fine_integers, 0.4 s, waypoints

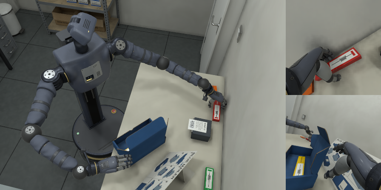R 640 -159 200, 6 66 -75, 44 65 61, 90, tips 15 -5 125, 21 99 126, 4 100 126, -12 100 121, -28 100 105. L 665 598 28, 14 1 -99, -76 -63 -11, 64, tips 15 -6 124, 21 -87 125, 4 -83 126, -13 -88 122, -27 -90 109. Base. Camera 1076 -374 1437, -46 37 -81, 61 79 1
63982,-15941,19999,-6781,-27591,-10647,8968,1506,-539,12478,2082,9903,12555,420,9954,12556,-1238,9954,12137,-2794,9956,10485,66509,59801,2758,-27741,13121,-1947,6414,1493,-611,12396,2104,-8727,12547,376,-8323,12565,-1269,-8813,12186,-2741,-8956,10909,0,0,0

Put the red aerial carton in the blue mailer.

64229,-15663,19897,-6790,-27583,-10598,8978,1549,-513,12506,2164,9865,12537,423,9970,12556,-1231,9888,12158,-2786,9982,10524,66712,60186,1700,-27856,13197,-1867,4777,1501,-1335,12421,2100,-7847,12547,378,-7172,12571,-1266,-7936,12187,-2717,-8158,10942,27,0,-1
